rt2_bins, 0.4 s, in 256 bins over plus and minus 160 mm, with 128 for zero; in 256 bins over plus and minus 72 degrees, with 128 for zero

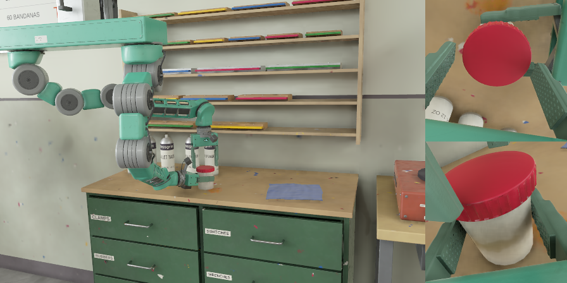R 355 -342 46, 81 -57 -16, -58 -82 0, 67. L 349 -337 104, 0 0 -100, -56 83 0, 91. Base. Camera -1300 -869 504, 94 28 -17, 28 -96 -3

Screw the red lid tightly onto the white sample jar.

0 138 107 135 128 128 126 104 134 130 163 128 128 128 33 128 128 128
